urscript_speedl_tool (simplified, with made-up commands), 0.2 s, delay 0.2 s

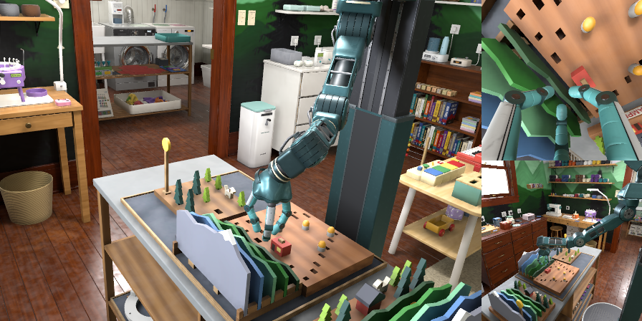R 97 539 856, -5 100 -2, 84 3 -54, 29, tips 0 -23 152, 19 11 152, -20 11 152. Base. Camera 645, 3 39 92, 100 -6 0

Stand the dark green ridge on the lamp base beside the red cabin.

speedl(in_tool([-0.017, -0.011, 0.045, 0.04, -0.07, -0.22]), a=5)
rq_move(207)
set_thumb([0.000, -0.006, 0.004])
set_index([0.015, 0.006, 0.005])
set_middle([-0.014, 0.006, 0.005])
set_base([0.000, 0.000, 0.00])
